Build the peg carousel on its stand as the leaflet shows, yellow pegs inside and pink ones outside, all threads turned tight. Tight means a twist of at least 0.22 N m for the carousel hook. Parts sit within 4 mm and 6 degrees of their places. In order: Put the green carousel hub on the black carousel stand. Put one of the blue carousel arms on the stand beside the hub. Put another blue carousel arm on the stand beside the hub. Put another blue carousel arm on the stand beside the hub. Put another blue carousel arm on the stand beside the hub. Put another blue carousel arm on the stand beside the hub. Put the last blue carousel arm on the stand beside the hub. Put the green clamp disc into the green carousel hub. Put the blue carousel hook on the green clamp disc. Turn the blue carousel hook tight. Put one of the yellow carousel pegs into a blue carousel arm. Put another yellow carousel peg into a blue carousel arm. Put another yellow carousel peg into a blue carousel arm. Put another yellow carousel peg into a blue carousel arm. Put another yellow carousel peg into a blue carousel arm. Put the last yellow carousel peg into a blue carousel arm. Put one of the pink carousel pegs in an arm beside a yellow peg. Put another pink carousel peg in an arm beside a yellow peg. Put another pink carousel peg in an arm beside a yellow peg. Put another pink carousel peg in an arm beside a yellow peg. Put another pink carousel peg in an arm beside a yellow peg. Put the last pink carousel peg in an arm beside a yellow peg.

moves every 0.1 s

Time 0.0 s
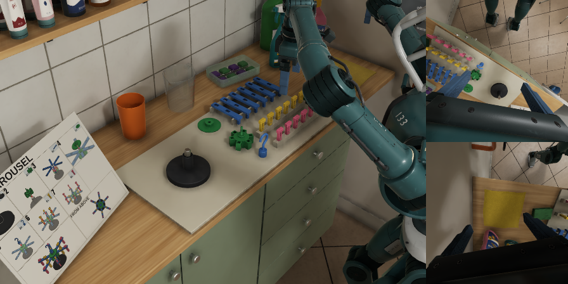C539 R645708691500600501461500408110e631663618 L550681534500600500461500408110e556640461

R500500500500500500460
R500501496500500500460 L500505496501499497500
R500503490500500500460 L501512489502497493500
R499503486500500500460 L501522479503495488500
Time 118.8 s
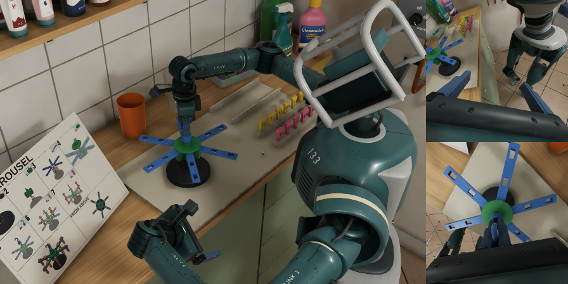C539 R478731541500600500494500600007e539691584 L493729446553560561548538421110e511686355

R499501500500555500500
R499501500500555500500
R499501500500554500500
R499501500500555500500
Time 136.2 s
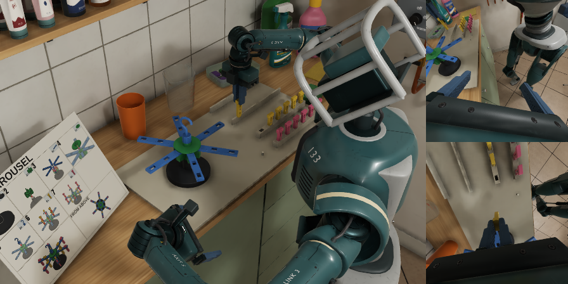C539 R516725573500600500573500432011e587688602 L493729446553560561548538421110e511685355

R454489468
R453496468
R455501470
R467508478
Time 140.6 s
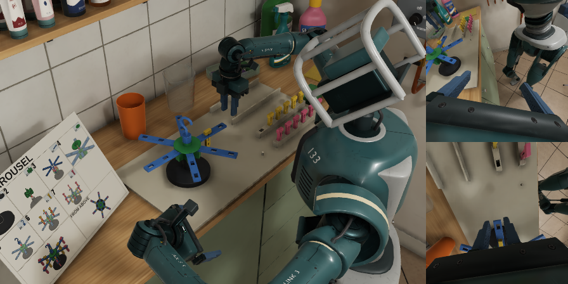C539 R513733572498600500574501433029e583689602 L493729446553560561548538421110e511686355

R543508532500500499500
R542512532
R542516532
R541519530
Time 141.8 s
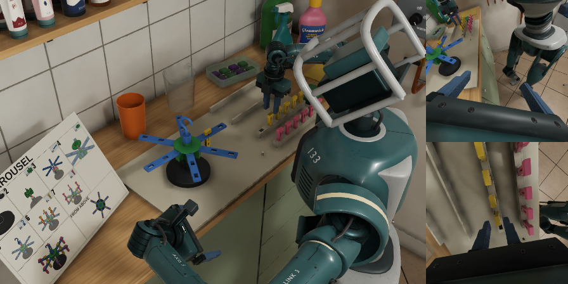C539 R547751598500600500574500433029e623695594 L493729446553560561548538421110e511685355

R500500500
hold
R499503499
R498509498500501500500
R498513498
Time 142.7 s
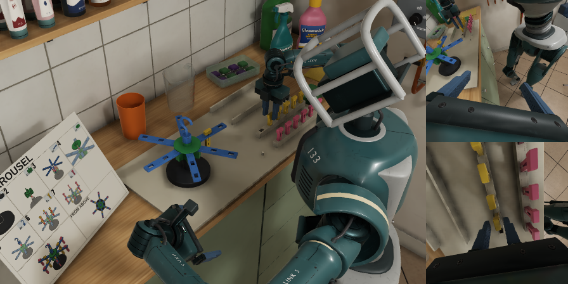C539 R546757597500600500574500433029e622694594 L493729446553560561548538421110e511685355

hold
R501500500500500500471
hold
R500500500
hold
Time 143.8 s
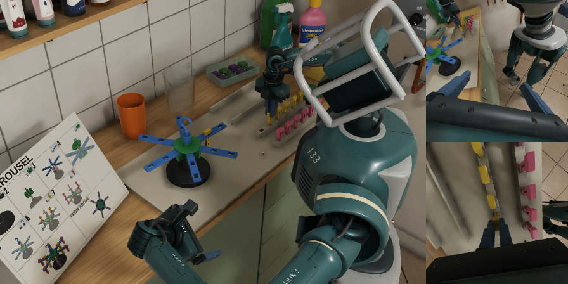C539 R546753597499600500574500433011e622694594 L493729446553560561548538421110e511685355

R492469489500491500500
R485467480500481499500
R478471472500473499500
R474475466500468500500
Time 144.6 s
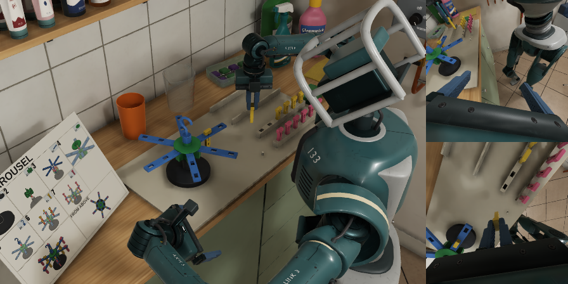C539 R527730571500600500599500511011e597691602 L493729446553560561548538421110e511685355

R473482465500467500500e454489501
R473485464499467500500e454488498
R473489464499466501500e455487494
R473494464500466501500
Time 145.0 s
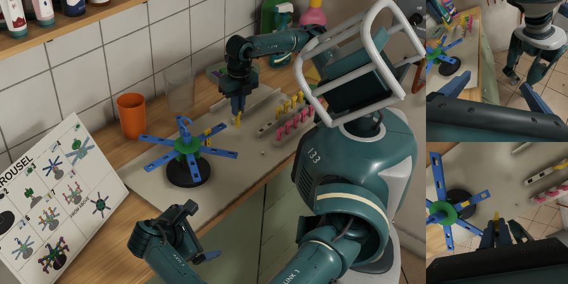C539 R515724555500600500580500560011e576686601 L493729446553560561548538421110e511685355

R474497465500467501500
R474499465500467500500
R473500465500467500500
R473500464499467500500
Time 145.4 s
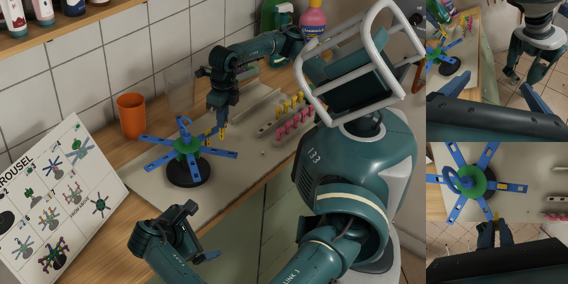C539 R504723539500600501539499592011e556683595 L493729446553560561548538421110e511685355

R472500467499466501500
R470500472500466501500
R467501478500466501500
R465501484500467500500
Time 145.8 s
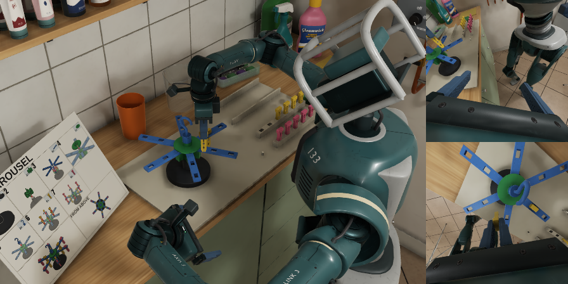C539 R490723527500600500488500599011e540683585 L493729446553560561548538421110e511685355

R461500491500467500500
R458500497499466501500
R458501501499467501500
R460502503500469501500
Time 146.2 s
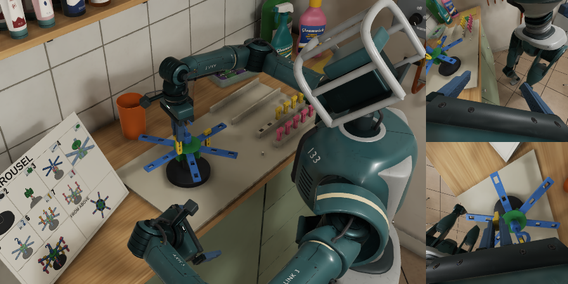C539 R472723526501600499441501581011e530684575 L493729446553560561548538421110e511685355

R469507504500476501500
R481511503500485501500
R491508502
hold
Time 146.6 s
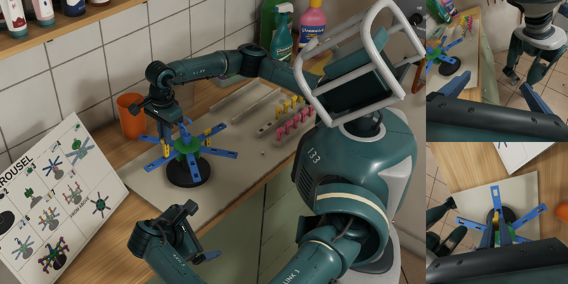C539 R464727526500600499427500568011e526685569 L493729446553560561548538421110e511685355

hold
R500500501500500500500
hold
hold
R499501502500503499500
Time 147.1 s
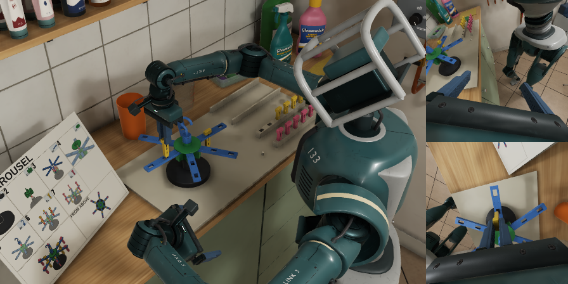C539 R464727526500600499427500568011e526685570 L493729446553560561548538421110e511685355

R497502503500506498500
R497504502501505499500
R499506500
R500510499500500500500
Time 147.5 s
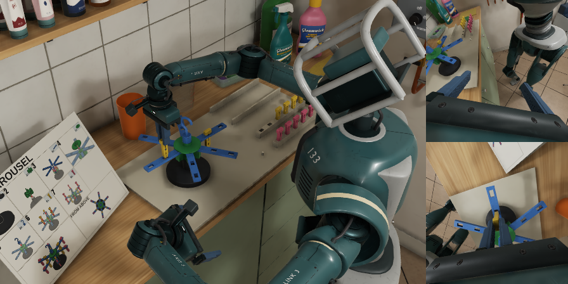C539 R463728527501600500431501573011e525686569 L493729446553560561548538421110e511685355

R500511500
R500507501
hold
hold
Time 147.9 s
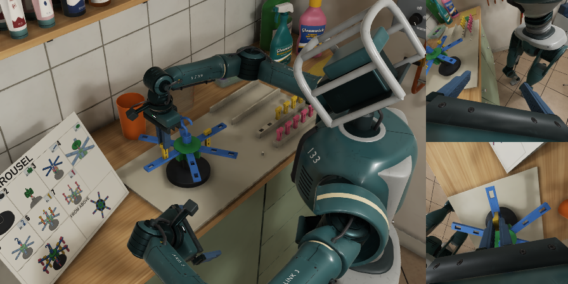C539 R463732527501600500431501572011e525687569 L493729446553560561548538421110e511685355

hold
R501507499500499500500
R502514499500497500500
R502517498500496500500
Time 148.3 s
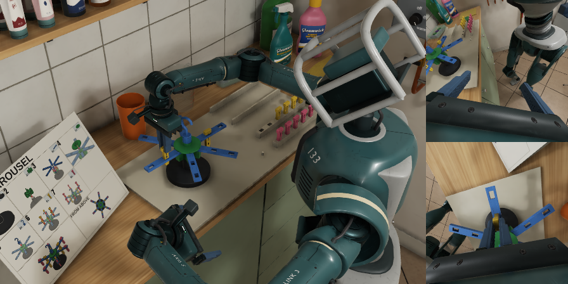C539 R464736527501600499429501570011e525689570 L493729446553560561548538421110e511685355

R502516498500496499500e501504501
R502514499500497499500
R502511499500498500500
R501509499
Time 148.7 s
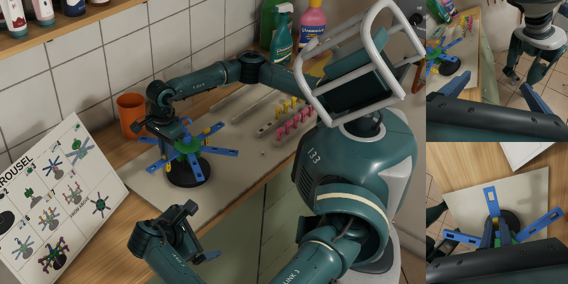C539 R464741526501600499426502568011e526691570 L493729446553560561548538421110e511685355

R500506500501499500500
hold
hold
hold
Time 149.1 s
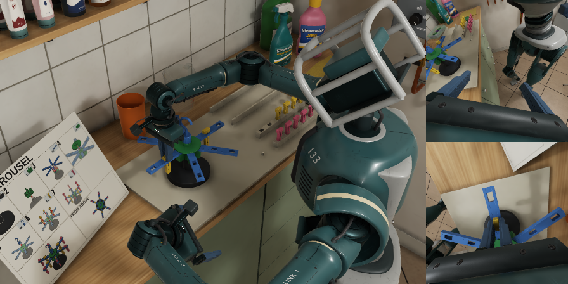C539 R464742526501600500426501567011e525692570 L493729446553560561548538421110e511685355

R500501500500500500518
hold
hold
hold
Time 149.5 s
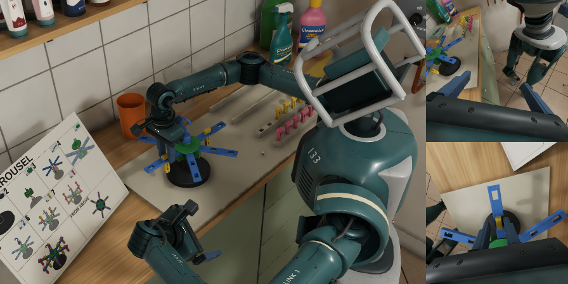C539 R465743526501600500426501567029e525692570 L493729446553560561548538421110e511685355

R500500500
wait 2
R501488500
R505477500
R521476499
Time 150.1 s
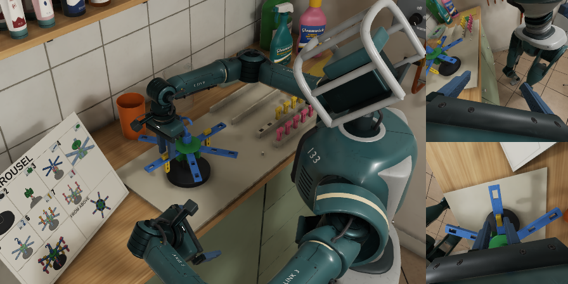C539 R465737526501600500426501567029e526689570 L493729446553560561548538421110e511685355

R539482499
R550489501499500500500
R555497505
R555500515
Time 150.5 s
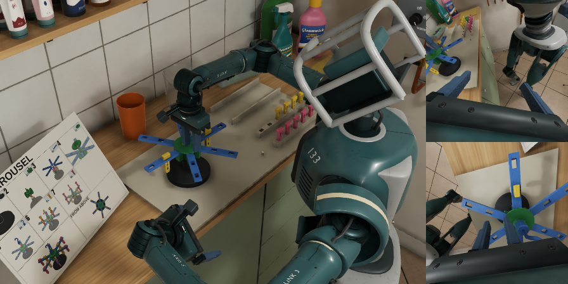C539 R486732527500600500426501567029e537688582 L493729446553560561548538421110e511685355

R551500526
R545501536
R541501543
R538501545500500500500
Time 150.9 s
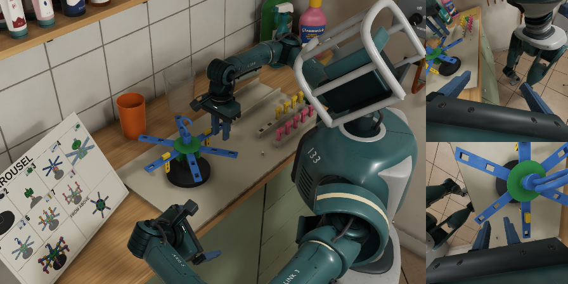C539 R506732542500600499426501567029e558690596 L493729446553560561548538421110e511685355

R537501546
R535503547
R536506548
R535508546
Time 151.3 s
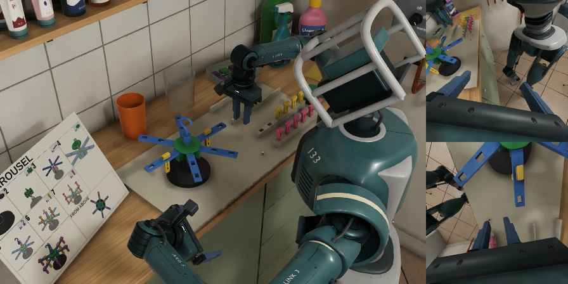C539 R522734563500600499426500567029e586692602 L493729446553560561548538421110e511685355

R535510546
R535512545
R534512545
R534513545e545502486 Le500499500
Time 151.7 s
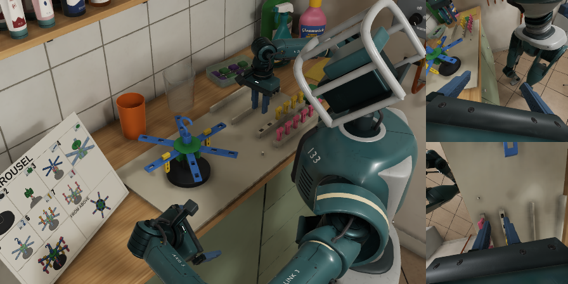C539 R537739583500600499426501567029e611692599 L493729446553560561548538421110e511685355

R534514545e540502485
R533515543e534501485
R531516540e527500487
R521518527
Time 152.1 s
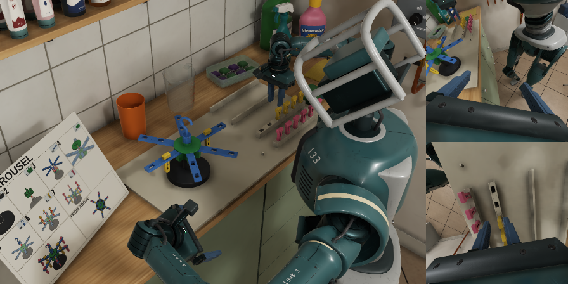C539 R552746603500600499426501567029e627692592 L493729446553560561548538421110e511685355

R511518515
R505512506
hold
hold
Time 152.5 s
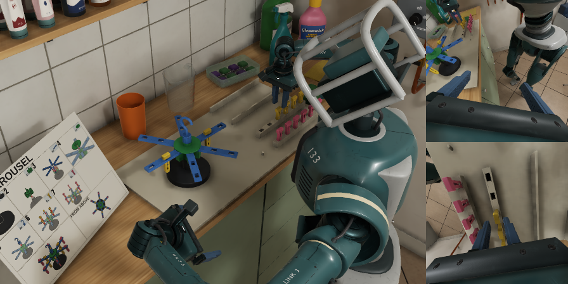C539 R555751607500600499426501567029e629692591 L493729446553560561548538421110e511685355

hold
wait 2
R499500500
hold
R499500500
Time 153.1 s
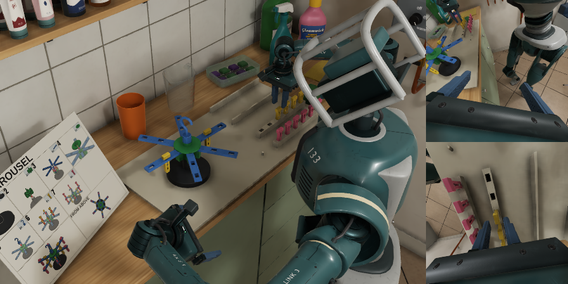C539 R555751607500600500426500567029e629692591 L493729446553560561548538421110e511685355

hold
hold
hold
R501506499
R501512499500499500500
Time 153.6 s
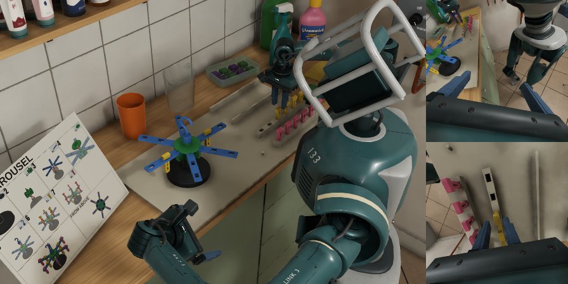C539 R555753606500600499426501567029e629692591 L493729446553560561548538421110e511685355

R501514500
R501513500
R500507500
hold
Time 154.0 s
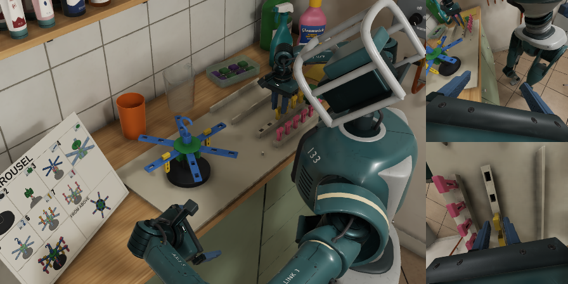C539 R555757606500600499425501566029e628691591 L493729446553560561548538421110e511685355

R500500500
R500500500500500500471
hold
hold
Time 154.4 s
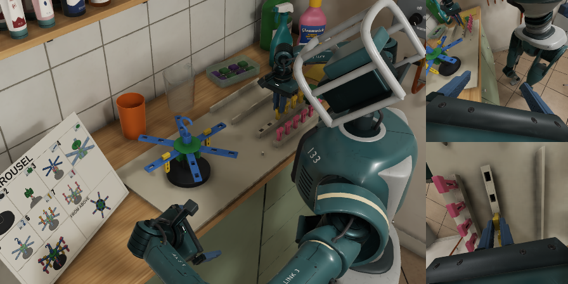C539 R555757606500600499425500566012e628691591 L493729446553560561548538421110e511685355

hold
hold
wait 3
R500488500
R498475499500502500500
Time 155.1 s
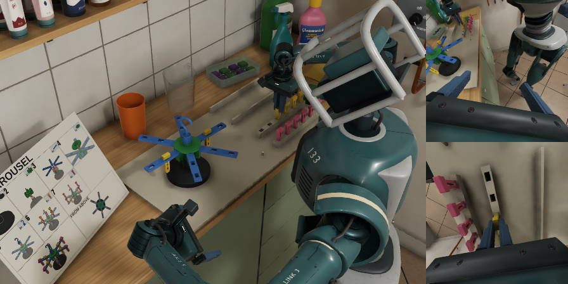C539 R555756606500600499425501566011e628691591 L493729446553560561548538421110e511685355

R488467493500509500500
R475465487500517500500e481505512
R464466482500525500500
R458468478500530500500
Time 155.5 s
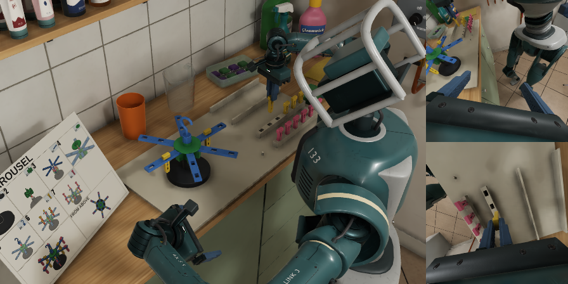C539 R545739601500600500444500583011e620692595 L493729446553560561548538421110e511685355

R456471477500532500500
R454472476500534500500
R453476475500534500500
R452480475500535500500
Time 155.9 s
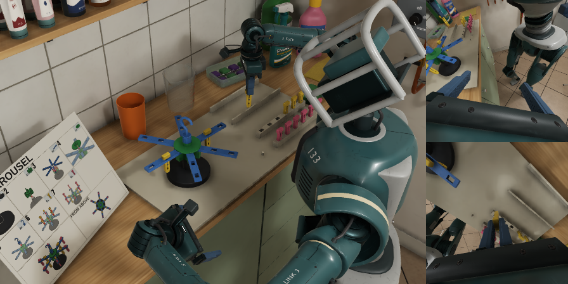C539 R525727590500600500491500600011e597691602 L493729446553560561548538421110e511685355

R452487475501536500500
R452493475501535500500e446493496
R451497474500536501500e450492493
R452499475500536501500
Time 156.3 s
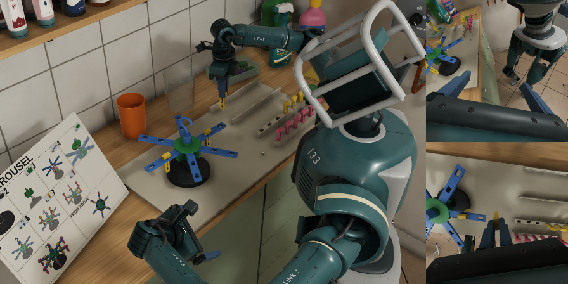C539 R503723578500600500545500589011e573689600 L493729446553560561548538421110e511685355

R453501475501535500500
R452501475501535500500
R453502475500535501500
R457503477500532501500
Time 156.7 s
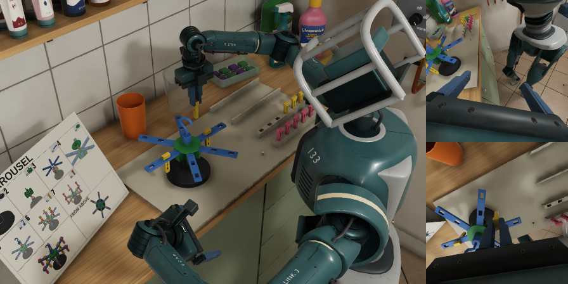C539 R482723567501600500584499554011e551687592 L493729446553560561548538421110e511685355

R467508483500524500500
R479512490500516500500
R491508496500508501500
hold
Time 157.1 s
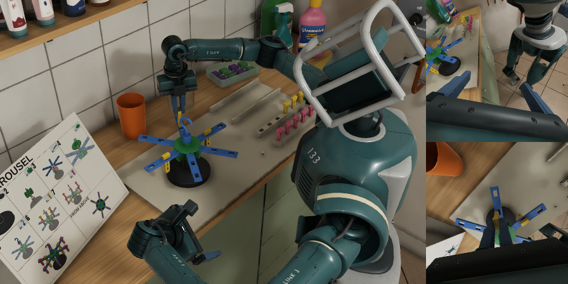C539 R472727561501600500596499529011e541687586 L493729446553560561548538421110e511685355

hold
hold
hold
hold
R501501501
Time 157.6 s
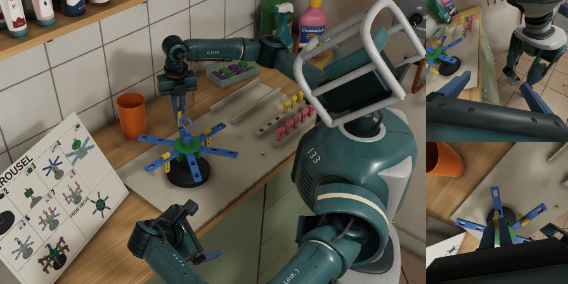C539 R472727562500600500596500530011e541687586 L493729446553560561548538421110e511685355

hold
hold
hold
R503500499500503501500
R505500498500505502500
